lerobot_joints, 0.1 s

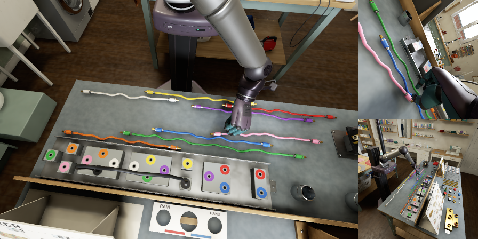R joints -6 62 44 106 66 -63 -82, 498 237 927, 9 -36 -93, 97 26 0, 5, tips 15 32 124, 15 61 125, 6 44 74, -10 40 66, -22 39 60. Torso joints 803. Base. Camera 747 74 1506, -41 -4 -91, -12 99 1
{"j1.pos": -5.9, "j2.pos": 61.8, "j3.pos": 44.3, "j4.pos": 106.1, "j5.pos": 66.3, "j6.pos": -62.5, "j7.pos": -82.3, "grip.pos": 5, "thumb_x.pos": 15.0, "thumb_y.pos": 32.2, "thumb_z.pos": 123.8, "index_x.pos": 15.5, "index_y.pos": 61.0, "index_z.pos": 125.1, "middle_x.pos": 6.3, "middle_y.pos": 43.6, "middle_z.pos": 74.0, "ring_x.pos": -10.0, "ring_y.pos": 40.2, "ring_z.pos": 66.2, "little_x.pos": -21.6, "little_y.pos": 39.2, "little_z.pos": 59.7, "t1.pos": 802.7, "forward.pos": 0.0, "left.pos": 0.0, "turn_left.pos": 0.0}

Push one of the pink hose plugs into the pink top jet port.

{"j1.pos": -0.8, "j2.pos": 61.8, "j3.pos": 46.7, "j4.pos": 107.8, "j5.pos": 61.4, "j6.pos": -54.0, "j7.pos": -79.0, "grip.pos": 8, "thumb_x.pos": 14.9, "thumb_y.pos": 30.0, "thumb_z.pos": 124.4, "index_x.pos": 14.7, "index_y.pos": 63.5, "index_z.pos": 125.6, "middle_x.pos": 6.2, "middle_y.pos": 43.5, "middle_z.pos": 73.9, "ring_x.pos": -10.1, "ring_y.pos": 40.2, "ring_z.pos": 66.3, "little_x.pos": -21.4, "little_y.pos": 39.2, "little_z.pos": 59.9, "t1.pos": 802.7, "forward.pos": 0.1, "left.pos": 0.0, "turn_left.pos": 0.0}
